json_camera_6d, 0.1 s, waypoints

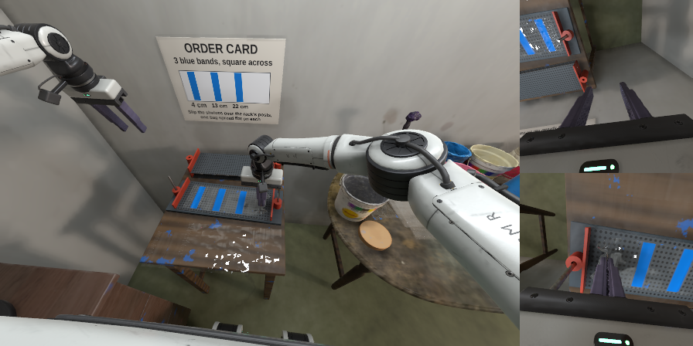R 7 111 661, 0 68 73, -99 -9 9, 2. L -431 -155 588, 4 43 90, -99 -9 9, 58. Base. Head 6 47. Camera 590, 0 -68 -73
{"right": {"position": [0.007, 0.111, 0.661], "rotation": [-0.127, 0.726, -0.676, -0.992, -0.093, 0.087], "gripper": 0.002}, "left": {"position": [-0.431, -0.155, 0.588], "rotation": [-0.120, 0.897, -0.426, -0.992, -0.092, 0.086], "gripper": 0.058}, "base": [0.000, 0.000, 0.000], "head": [0.098, 0.822]}

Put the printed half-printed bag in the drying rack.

{"right": {"position": [0.015, 0.113, 0.660], "rotation": [-0.133, 0.724, -0.677, -0.991, -0.097, 0.091], "gripper": 0.026}, "left": {"position": [-0.404, -0.143, 0.624], "rotation": [-0.120, 0.894, -0.433, -0.992, -0.091, 0.086], "gripper": 0.058}, "base": [0.000, 0.000, 0.000], "head": [0.101, 0.820]}
